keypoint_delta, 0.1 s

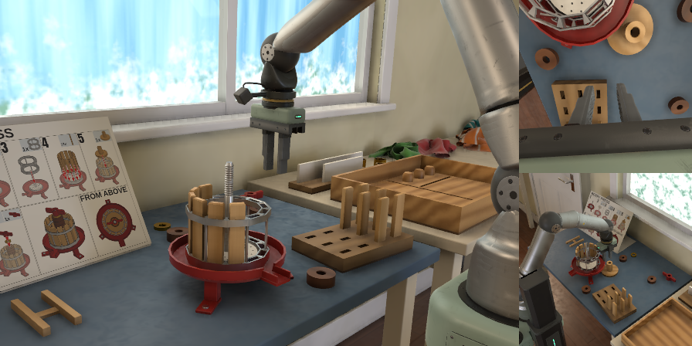R 40 238 1053, 0 100 0, -68 0 73, 29. Base. Camera 434, 1 23 97, 100 -3 0

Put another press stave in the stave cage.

R549505531499500499501500500 B500500500
